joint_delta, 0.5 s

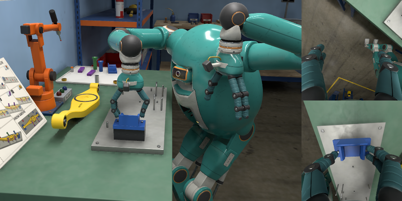R joints 122 10 -70 65 92 -95 111, 459 171 921, 0 -1 -100, 87 -50 1, 70, tips 0 -43 145, 12 44 147, -12 44 147. L joints 129 129 -82 120 -67 107 -68, 300 466 1034, -1 -1 -100, 0 -100 1, 126, tips 0 75 145, 12 -74 147, -12 -74 147. Torso joints 397. Base. Camera 842 1087 1330, -42 -84 -34, -90 44 3

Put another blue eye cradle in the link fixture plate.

R468698530783545471671515t500492500i500507500m500507500 L502500503499501503500500 T499 B500500500
